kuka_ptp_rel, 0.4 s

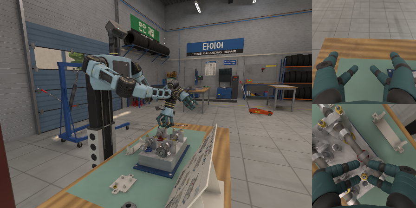R joints 63 10 -83 67 67 -101 -85, 458 -74 147, -21 -26 -94, -79 62 0, 14, tips 19 -15 109, 19 15 109, -19 15 109, -19 -15 109. L joints 18 20 -21 107 6 -76 117, 592 204 245, 70 3 -71, 2 -100 -2, 112, tips 19 66 131, 19 -66 131, -19 -22 132, -19 23 131. Torso joints 866. Base. Camera 806 -949 463, -40 90 -17, 91 41 -1

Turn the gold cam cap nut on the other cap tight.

R: PTP_REL {A1 4.62, A2 3.80, A3 -9.30, A4 11.03, A5 -5.85, A6 7.74, A7 -33.14}
R: GRIP(14.2)
